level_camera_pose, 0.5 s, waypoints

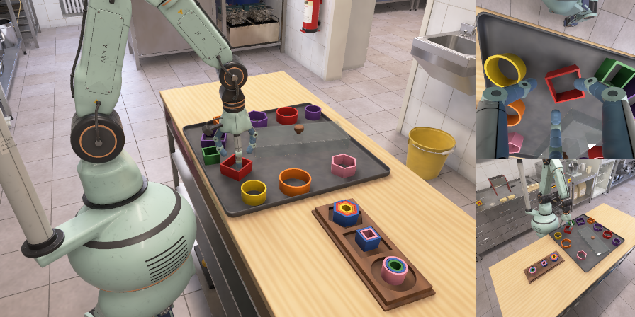R -11 622 938, 5 100 -1, -10 1 99, 67, tips 0 -42 147, 36 21 146, -36 21 147. Base. Camera 705, -1 56 83, 100 1 0
R497656485505600499490501599067t500500500i500500500m500500500 B500500500

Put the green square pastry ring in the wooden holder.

R476657505500600500500500600068
